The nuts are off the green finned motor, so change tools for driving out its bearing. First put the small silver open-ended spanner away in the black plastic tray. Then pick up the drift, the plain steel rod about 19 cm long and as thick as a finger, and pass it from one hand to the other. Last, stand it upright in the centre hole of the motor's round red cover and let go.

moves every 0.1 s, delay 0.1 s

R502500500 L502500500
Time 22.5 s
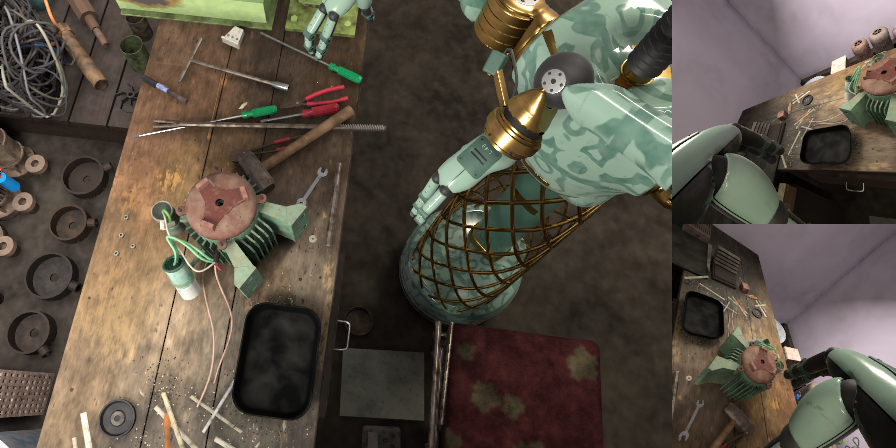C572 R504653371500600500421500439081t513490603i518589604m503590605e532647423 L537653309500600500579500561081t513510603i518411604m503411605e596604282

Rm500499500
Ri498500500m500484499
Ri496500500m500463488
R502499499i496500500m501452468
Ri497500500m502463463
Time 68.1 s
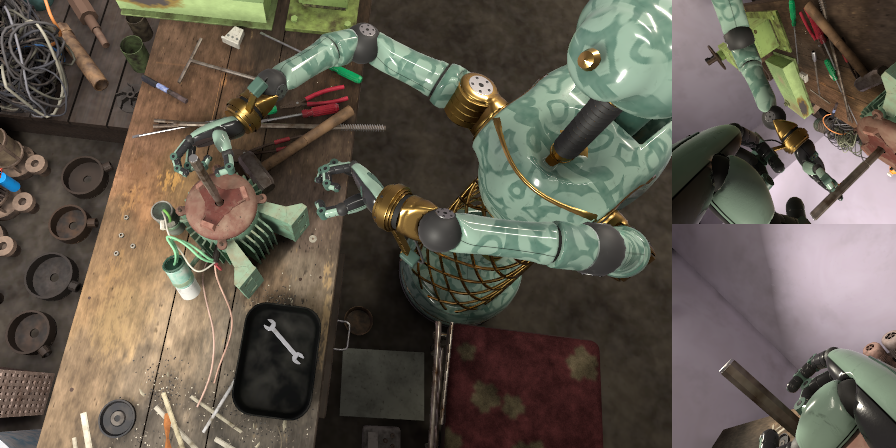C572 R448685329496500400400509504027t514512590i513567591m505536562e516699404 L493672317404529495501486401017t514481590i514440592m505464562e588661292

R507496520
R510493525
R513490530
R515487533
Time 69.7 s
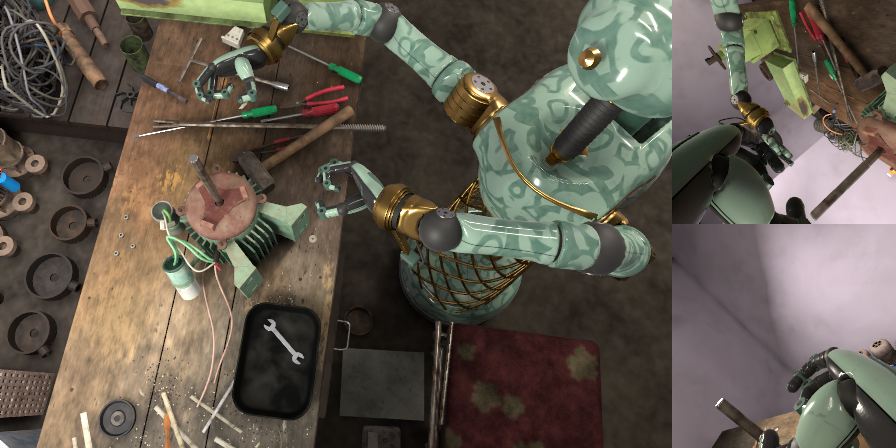C572 R456676357496500400400509504027t514512590i513567591m505536562e526703419 L493672317404529495501486401017t514481590i514440592m505464562e588661292

hold
R502499499
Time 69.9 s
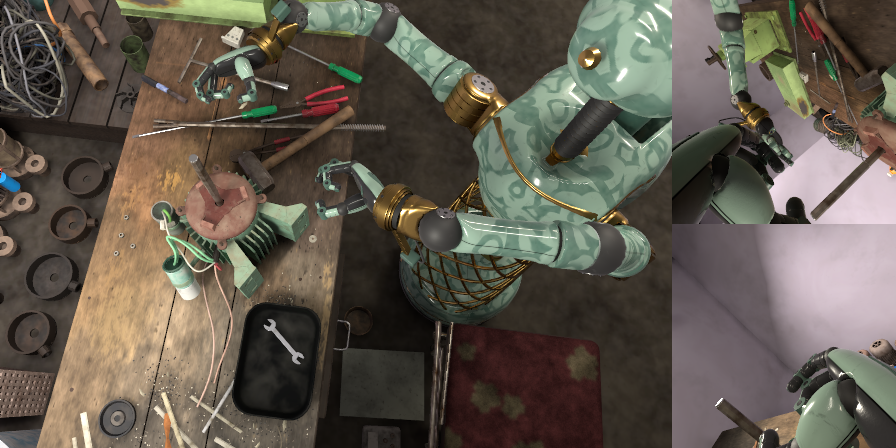C572 R456676357496500400400509504027t514512590i513567591m505536562e526703419 L493672317404529495501486401017t514481590i514440592m505464562e588661292

R502499499
hold
hold
hold
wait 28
done
